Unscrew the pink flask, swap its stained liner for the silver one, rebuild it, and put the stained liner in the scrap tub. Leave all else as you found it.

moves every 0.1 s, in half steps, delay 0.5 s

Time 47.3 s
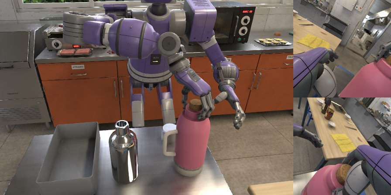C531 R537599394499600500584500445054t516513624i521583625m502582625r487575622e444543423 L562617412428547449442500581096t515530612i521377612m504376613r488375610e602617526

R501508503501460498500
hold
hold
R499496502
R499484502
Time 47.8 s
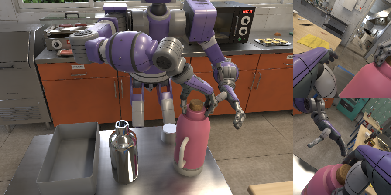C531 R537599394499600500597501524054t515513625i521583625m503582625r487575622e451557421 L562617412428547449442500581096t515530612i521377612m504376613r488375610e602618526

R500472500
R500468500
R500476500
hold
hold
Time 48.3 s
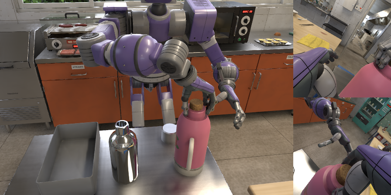C531 R537599394500600500591500541054t515513624i521583625m503582625r487575622e455558420 L562617412428547449442500581096t515530612i521377612m504376613r488375610e602618526

hold
R500476500
R500450500500502500500
R500418500500510500500e499450502
R499402502500522500500e493436503
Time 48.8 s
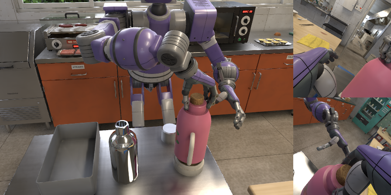C531 R537594394500600500591500541054t514513624i521583625m503582626r487575622e455555420 L562617412428547449442500581096t515530612i521377612m504376613r488375610e602617526

R499384502500530500500
R499384502500534500500
R500380500500536500500
R500384500500534500500e500428519
R500386500500534500500
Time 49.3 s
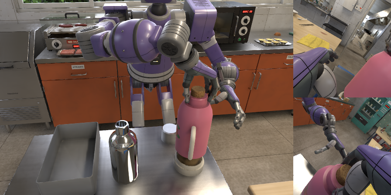C531 R537585394500600500592500539054t514513624i521583625m503582626r487575622e455551420 L562617412428547449442500581096t515530612i521377612m504376613r488375610e602617526

R493400500500530500500
R473426503500526500500
R448458502500520500500
R417484502500516500500e422494519
R395496505500516500500 L498500499
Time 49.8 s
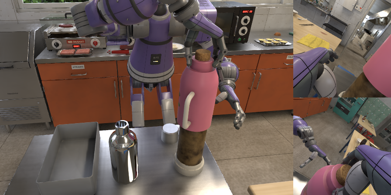C531 R537555394500600500600500510054t514513624i521583625m503582626r487575622e454533423 L562617412428547449442500581096t515530612i521377612m504376613r488375610e602618526

R385502506500514500500 L491500495
R380504506499514502500 L484500488
R383504505500514500500e407518540 L476500479
R380504506502516501500e412514546 L470500475
R378504506502516501500 L467500473
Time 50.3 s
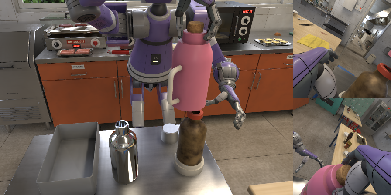C531 R527539395500600500599500488054t514513624i521583625m503582626r487575622e446524428 L562617412428547449442500581096t515530612i521377612m504376613r488375610e602618526

R380502506500516500500 L468500476
R380502506500516500500 L475500480
R383502505502514501500 L483500485
R385504506501514503500e445520553 L491500492
R382504507499516502500e449518556
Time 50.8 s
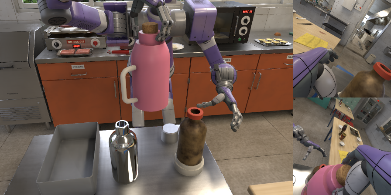C531 R497540396501600500597499475054t514513624i521583625m503582626r487575622e421528437 L557617408428547449442500581096t515530612i521377612m504376613r488375610e598621521

R382502507499516502500e455516557
R383502505500514500500
R386502504502514501500
R388502505502514501500
R409502504500512500500
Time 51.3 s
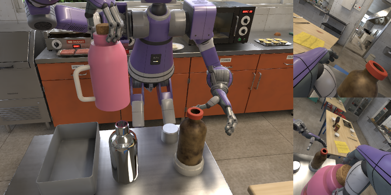C531 R466541398501600500592499462054t514513624i521583625m503582626r487575622e404535450 L552617404428547449442500581096t515530612i521377612m504376613r488375610e593624515

R432502504500510500500
R467500501
Rt505545485
hold
R502498501499500502500
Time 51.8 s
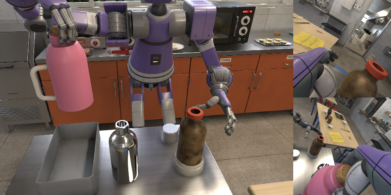C531 R436542399501600500587499450054t514513624i521583625m503582626r487575622e394540462 L552617404428547449442500581096t515530612i521377612m504376613r488375610e593625515

hold
hold
L484506488t500498501i500502502m500502502r500504503
L464512474t500493505i500508506m500507506r500510507
L445518463501500498500t500489507i500512508m500511508r500513509
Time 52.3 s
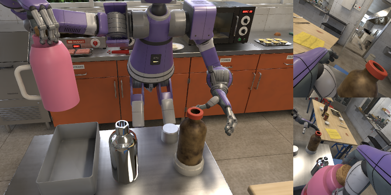C531 R427542400501600500584499446054t514513624i521583625m503582626r487575622e393541464 L552617404428547449442500581096t515530612i521377612m504376613r488375610e593625515

L437520458i500509506m500511507r500506504
L442518461t500494503m500505503r500505503
L456514469t500496502i500503502m500503502
L477506484t500502499
L491502495t500498500i500507503m500504502
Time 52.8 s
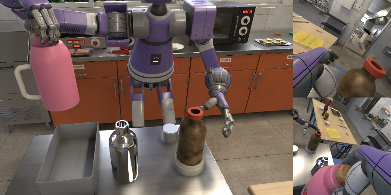C531 R427542400500600500584500446054t515513624i521583625m503582626r487575622e393541465 L548618401428547449442500581096t515528613i521379614m504378615r488378613e589626512

Lt500503498i500501500m500501500
Lt500496501i500501500
R500500500 Lt500500501i500499500m500501501r500502501
Lt500494504i500506503m500507503r500508503
Lt500491505i500509504m500511503r500512503
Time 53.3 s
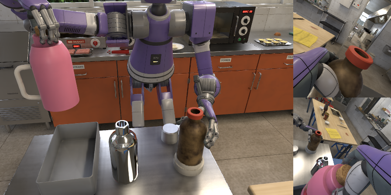C531 R427542400500600500584500446054t515513624i521583625m503582626r487575622e393541465 L536622393428547449442500581096t515518620i521389621m504388622r488388619e577630504

Lt500488504i500510503m500511502r500511502
Lt500496501i500506501m500511500r500511500
Lt500502500i500503501m500511500r500511500
Lt500502500i500502501m500501500r500504500
Lt500487503i500507502r500501500
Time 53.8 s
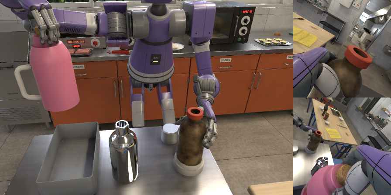C531 R427542400500600500584500446054t515513624i521583625m504582626r487575622e393541465 L536622393428547449442500581096t515517621i521392623m504391624r488390620e577630504

Lt501470506i500513502m500501500
Lt500462506i499518503m500505500
Lt499466505i499519503m500508500r500504501
Lt498474502i499520503m500510500r500506501
Lt498478502i499521503m500511500r501507501
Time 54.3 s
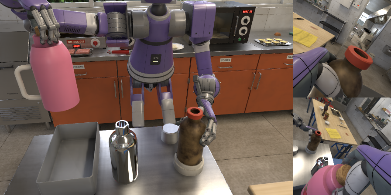C531 R427542400500600500584500446054t515513624i521583625m503582626r487575622e393541465 L536622393428547449442500581096t515518621i521398625m504404626r488404621e577630504

hold
hold
L500480500t499476502e508496491
L500458500t499474502e508494479
L498436496e507492465
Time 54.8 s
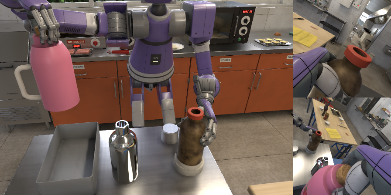C531 R427542400500600500584500446054t515513624i521583625m504582626r487575622e393541465 L536622393428547449442500581089t516504625i521399625m504402626r487402621e577630504

L493434491500502500500
L480448474500506500500
L465474456500510500500
L449492437500516500500
L437500426499520502500
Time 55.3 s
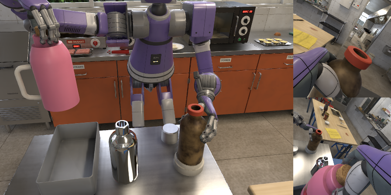C531 R427542400500600500584500446054t515513624i521583625m504582626r487575622e393541465 L536617393428548449442500581087t514504624i521401625m504403626r488403622e578630502

L434502419499520502500e501464412
L432502415499520502500t502475502i500519502r500507501e506454408
L435504417500520500500e507444409
L436508420500520500500e501440412
L449524433498516499500e500446430
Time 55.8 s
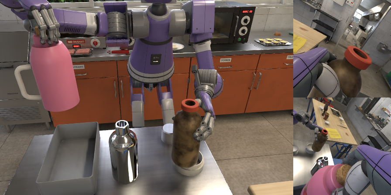C531 R427542400500600500584500446054t515513624i521583625m504582626r487575622e393541465 L527608383424548455449500586087t514504624i521401625m504403626r488403622e576627487

L462540450498510499500e492466455
L478552471500506500500
L491556488
L499548497
L500534500
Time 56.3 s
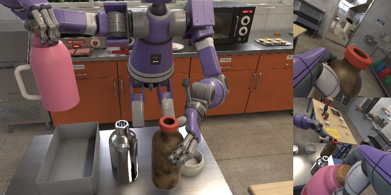C531 R427542400500600500584500446054t515513624i521583625m503582626r487575622e393541465 L510610362417547470466500594086t515504624i521403625m504404626r487403622e576615464

L500516500
hold
hold
Lt500488502i499508502m500505500r500503500
L502502501t499500500i499500500m499500500r499500500
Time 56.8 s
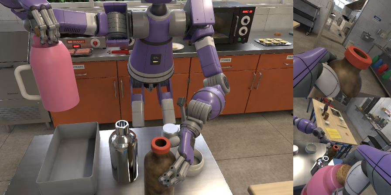C531 R427542400500600500584500446054t515513624i521583625m504582626r487575622e393541465 L506623357416547473470500595086t515504624i521403625m504404626r487403622e574611459

Lt500501500i500499500m500499500r500499500
L502502501t500501500m500498500r500498500
L502502501t500500501i500500501m500498500r500498500
L503498502t500501501i500499501m500497500r500497500
L510484503t499505498i499494498m500492499r500492499
L518464506t500510495i499490495m500487496r500487496
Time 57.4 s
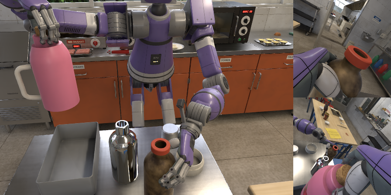C531 R427542400500600500584500446054t515513624i521583625m503582626r487575622e393541465 L506624357416547473470500595090t515507624i521400625m504403626r487402622e574612459

L530438508t500509495i499487493m500488496r500488496
L540424512t500507497i500488494
L543420514t500501500i500494497e546476497
L545422515e547474495
L538436511i501498499e539478497
L527458509t500498500
